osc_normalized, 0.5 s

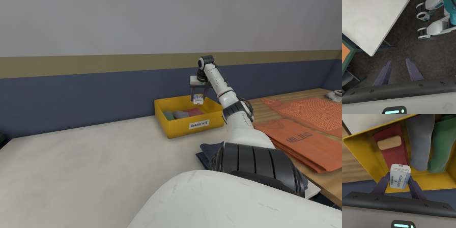R 265 -854 150, 17 -41 -90, 92 38 1, 61. L 365 316 222, 15 -10 -98, -99 -1 -15, 51. Base. Head -66 29. Camera 107 -83 459, 36 -80 -48, -91 -41 0

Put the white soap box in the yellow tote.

[-0.017, -0.197, -0.370, 0.000, 0.012, 0.036, 0.10, 0.000, 0.000, 0.000, 0.000, 0.000, 0.000, 0.21, 0.000, 0.000, 0.000, 0.000, 0.000]
